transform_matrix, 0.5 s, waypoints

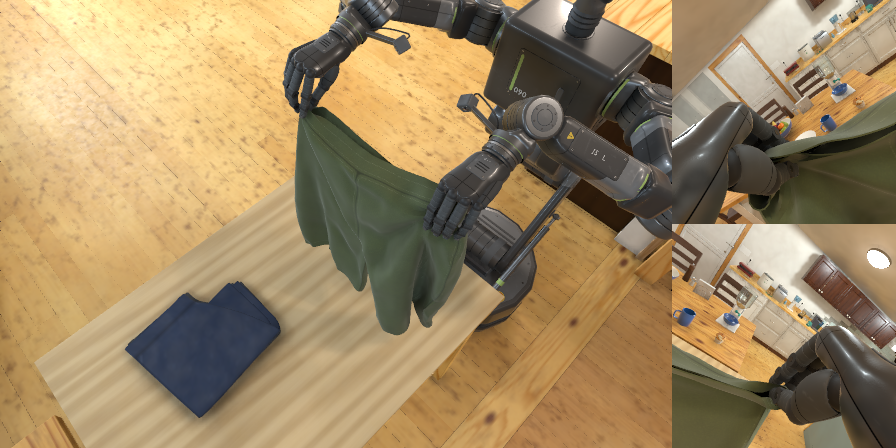R 632 -209 1322, 50 0 -87, 87 0 50, 0, tips 16 39 123, 22 52 126, 4 47 126, -12 47 122, -27 49 110. L 632 113 1292, 50 0 -86, -86 0 -50, 0, tips 16 -40 125, 22 -54 126, 3 -49 126, -12 -47 121, -28 -49 109. Base. Camera 1039 311 1965, -36 -39 -85, -72 69 -1
right matrix: 0.006 0.865 0.501 0.632 1.000 -0.004 -0.004 -0.209 -0.002 0.501 -0.865 1.322; gripper: 0.000; thumb: 0.016 0.039 0.123; index: 0.022 0.052 0.126; middle: 0.004 0.047 0.126; ring: -0.012 0.047 0.122; little: -0.027 0.049 0.110
left matrix: 0.001 -0.865 0.502 0.632 -1.000 0.001 0.003 0.113 -0.003 -0.502 -0.865 1.292; gripper: 0.000; thumb: 0.016 -0.040 0.125; index: 0.022 -0.054 0.126; middle: 0.003 -0.049 0.126; ring: -0.012 -0.047 0.121; little: -0.028 -0.049 0.109
base: 0.000 0.000 0.000

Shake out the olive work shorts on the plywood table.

right matrix: 0.005 0.865 0.501 0.632 1.000 -0.004 -0.005 -0.209 -0.002 0.501 -0.865 1.322; thumb: 0.021 0.078 0.100; index: 0.017 0.024 0.111; middle: 0.005 0.034 0.118; little: -0.027 0.050 0.110
left matrix: 0.000 -0.865 0.502 0.632 -1.000 0.001 0.003 0.113 -0.003 -0.502 -0.865 1.292; thumb: 0.021 -0.084 0.098; index: 0.019 -0.027 0.112; middle: 0.006 -0.035 0.118; ring: -0.012 -0.048 0.121
